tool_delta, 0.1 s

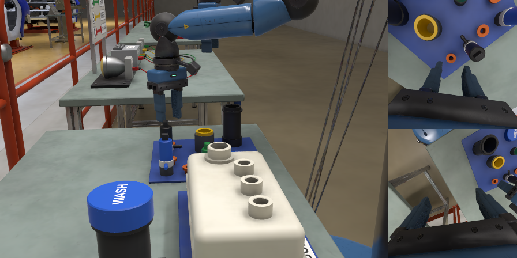R 45 146 1240, 0 100 0, -23 0 -97, 94. L -71 301 1056, 0 100 -1, -76 0 -65, 42. Base. Camera 400, -1 31 95, 100 2 0

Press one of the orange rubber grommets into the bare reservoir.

R500500500 L495497536500499507500 B500500500
